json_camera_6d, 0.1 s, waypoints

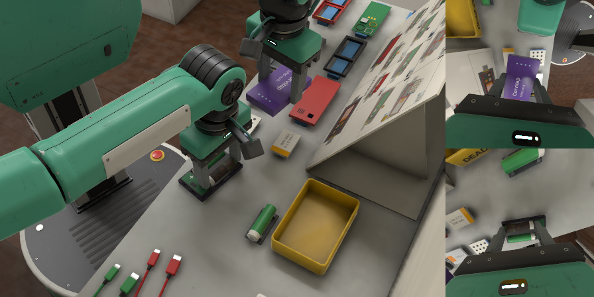R -5 31 837, 5 61 79, -70 59 -41, 64. L 95 -104 827, 5 62 78, -71 -53 46, 59. Camera 704, -5 -61 -79
{"right": {"position": [-0.005, 0.031, 0.837], "rotation": [0.713, 0.535, -0.453, -0.700, 0.586, -0.408], "gripper": 0.064}, "left": {"position": [0.095, -0.104, 0.827], "rotation": [-0.700, 0.579, -0.418, -0.713, -0.527, 0.463], "gripper": 0.059}}

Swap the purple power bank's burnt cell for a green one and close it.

{"right": {"position": [0.014, 0.020, 0.797], "rotation": [0.718, 0.524, -0.458, -0.694, 0.589, -0.414], "gripper": 0.054}, "left": {"position": [0.094, -0.103, 0.827], "rotation": [-0.700, 0.579, -0.418, -0.713, -0.527, 0.463], "gripper": 0.045}}
